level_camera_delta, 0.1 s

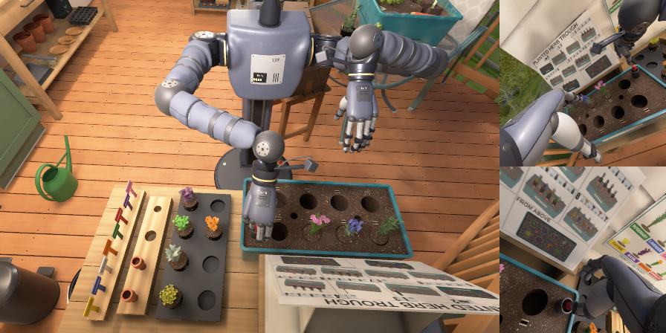R 62 642 264, 1 100 0, -13 0 -99, 51, tips 15 14 124, 23 79 125, 6 80 125, -10 40 66, -21 39 60. L 273 508 479, 0 100 0, -5 0 100, 96, tips 15 12 123, 21 -106 124, 4 -106 125, -13 -107 122, -28 -104 102. Base. Camera 1699, 3 82 57, 100 -4 0

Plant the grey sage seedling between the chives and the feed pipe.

R447512491501504500501t500500500i500500500m500500500r500501499l500500500 L500500500500500500500 B500500500
